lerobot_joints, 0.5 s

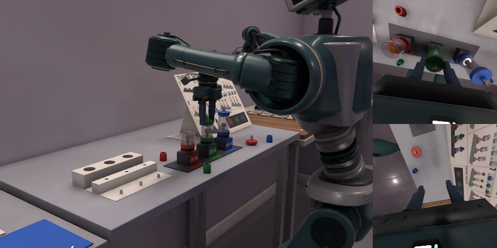R joints 92 65 -73 107 -83 108 133, 420 -320 217, 0 0 -100, 100 1 0, 54. L joints 100 16 -98 100 -82 83 -97, 406 2 131, 0 0 -100, 1 -100 0, 43. Torso joints 405. Base. Camera -305 1053 406, 59 -78 -22, -79 -61 0
{"right_j1.pos": 92.1, "right_j2.pos": 64.5, "right_j3.pos": -73.1, "right_j4.pos": 106.7, "right_j5.pos": -83.4, "right_j6.pos": 108.1, "right_j7.pos": 133.0, "right_grip.pos": 49, "left_j1.pos": 100.1, "left_j2.pos": 16.1, "left_j3.pos": -97.8, "left_j4.pos": 100.2, "left_j5.pos": -81.5, "left_j6.pos": 83.4, "left_j7.pos": -96.6, "left_grip.pos": 39, "t1.pos": 404.8, "forward.pos": 0.0, "left.pos": 0.0, "turn_left.pos": 0.0}

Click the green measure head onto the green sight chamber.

{"right_j1.pos": 92.1, "right_j2.pos": 64.5, "right_j3.pos": -73.1, "right_j4.pos": 106.7, "right_j5.pos": -83.4, "right_j6.pos": 108.0, "right_j7.pos": 133.0, "right_grip.pos": 49, "left_j1.pos": 100.1, "left_j2.pos": 16.1, "left_j3.pos": -97.8, "left_j4.pos": 100.2, "left_j5.pos": -81.5, "left_j6.pos": 83.4, "left_j7.pos": -96.6, "left_grip.pos": 52, "t1.pos": 404.9, "forward.pos": 0.2, "left.pos": -0.2, "turn_left.pos": 0.0}
